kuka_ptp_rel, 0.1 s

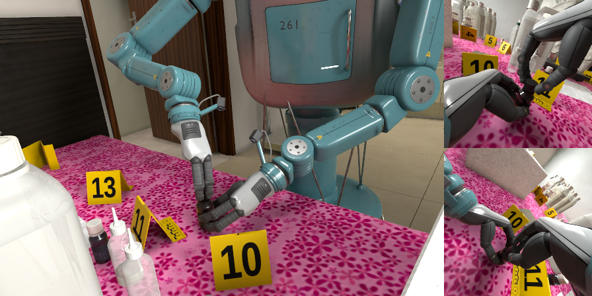R joints 49 53 -65 118 23 -50 39, 490 -172 84, 1 0 -100, 86 52 1, 17, tips 15 30 124, 21 62 125, 4 62 125. L joints 31 -2 -59 66 -54 -15 138, 490 -167 28, 11 -86 -50, -99 -13 0, 27, tips 16 -26 124, 22 -68 125, 5 -68 125. Torso joints 81. Camera 948 65 363, -86 -36 -35, -35 93 -9

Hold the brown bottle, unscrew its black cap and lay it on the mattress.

R: PTP_REL {A1 2.53, A2 1.11, A3 -2.13, A4 -1.35, A5 5.28, A6 3.89, A7 -6.85}
R: GRIP(1.3)
R: SET_middle({middle_x -0.7, middle_y -1.4, middle_z -0.4})
L: GRIP(11.5)
